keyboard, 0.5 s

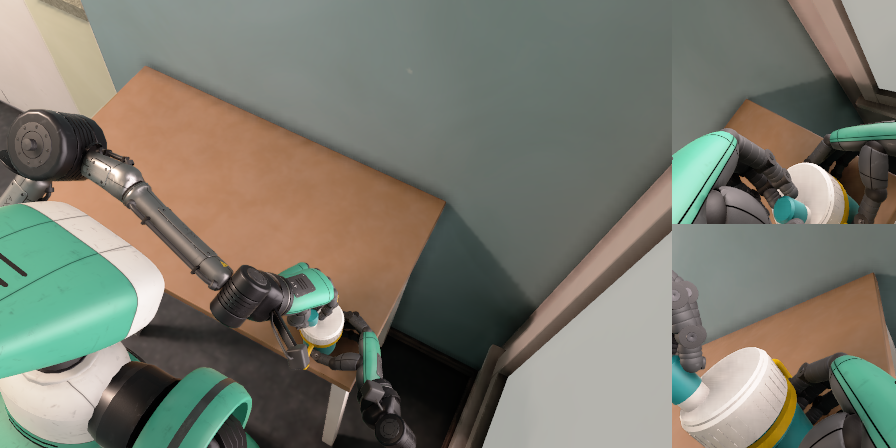R 30 968 350, -81 36 46, 49 -1 87, 58, tips 16 8 125, 21 82 125, 4 81 125, -12 79 121, -28 77 109. L 7 865 339, 0 100 0, -80 0 -60, 16, tips 15 -32 124, 21 -62 125, 4 -63 125, -12 -58 122, -28 -60 109. Base. Camera 1856, 5 86 51, 100 -5 0

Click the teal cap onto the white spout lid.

R> z7 thumb 0 -21 1 index 1 12 1 middle 0 11 2 ring 0 4 0 little 0 3 0 L> r7 z16 thumb 0 13 0 index 0 -12 0 middle 0 -12 1 ring 0 -12 0 little 0 -13 0
